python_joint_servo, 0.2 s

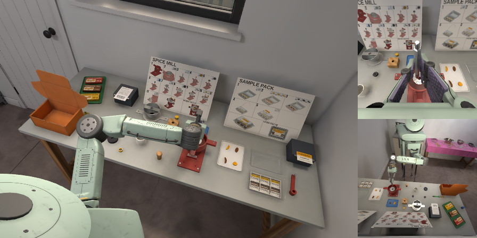R joints -9 107 79 112 -55 -89 96, 691 -406 244, 77 -28 -57, -35 -94 -1, 11. Torso joints 615. Base. Camera 37 -222 1004, 66 -9 -74, -6 -100 7
arm.servo_j([-0.153, 1.875, 1.370, 1.962, -0.962, -1.546, 1.676])
arm.gripper.move(0.011)
torso.move(0.615)
base.move(0.000, 0.000, 0.000)

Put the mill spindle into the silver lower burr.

arm.servo_j([-0.134, 1.870, 1.381, 1.985, -0.954, -1.567, 1.642])
arm.gripper.move(0.000)
